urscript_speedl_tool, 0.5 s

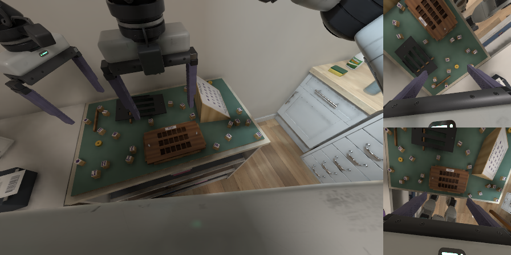R -70 243 224, 0 100 0, 96 0 29, 128. L -332 287 285, 0 100 1, -25 1 -97, 128. Base. Head -5 56. Camera 512, 0 83 56, 100 0 0

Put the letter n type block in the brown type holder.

speedl(in_tool([-0.027, 0.105, 0.096, 0.00, 0.00, 0.45]), a=5) # right
rq_move(80) # right
speedl(in_tool([-0.035, -0.026, 0.000, -0.01, -0.07, -0.74]), a=5) # left
rq_move(104) # left
set_base([0.000, 0.000, 0.000])
set_head([0.00, 0.00])
